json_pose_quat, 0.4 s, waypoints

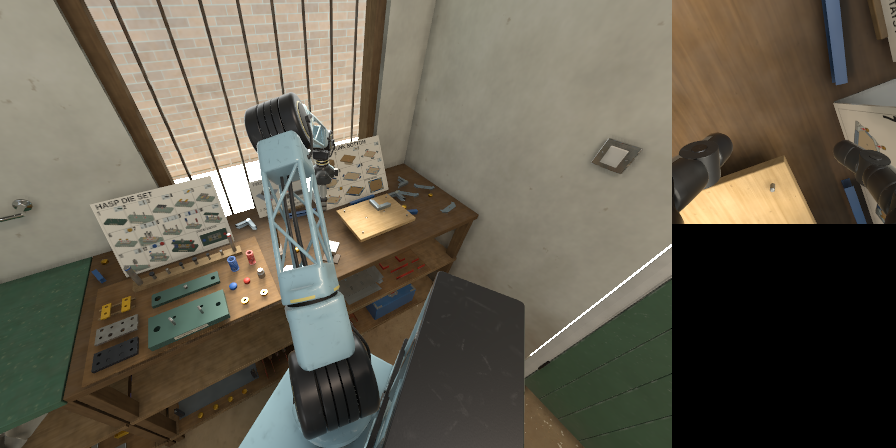R 484 -672 142, -1 0 -100, 52 -85 -1, 89, tips 0 -57 176, 30 125 157, 0 54 178, -30 125 157. Base. Head -61 42. Camera -20 130 848, 36 -65 -67, -88 -48 0
{"arm": {"position": [0.484, -0.672, 0.142], "rotation": [0.002, -0.962, -0.272, 0.003], "gripper": 0.089, "thumb": [0.000, -0.057, 0.176], "index": [0.030, 0.125, 0.157], "middle": [0.000, 0.054, 0.178], "ring": [-0.030, 0.125, 0.157]}, "base": [0.000, 0.000, 0.000], "head": [-1.069, 0.738]}

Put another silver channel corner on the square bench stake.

{"arm": {"position": [0.542, -0.635, 0.143], "rotation": [0.001, -1.000, 0.014, 0.006], "middle": [0.000, 0.055, 0.178], "ring": [-0.030, 0.125, 0.156]}}
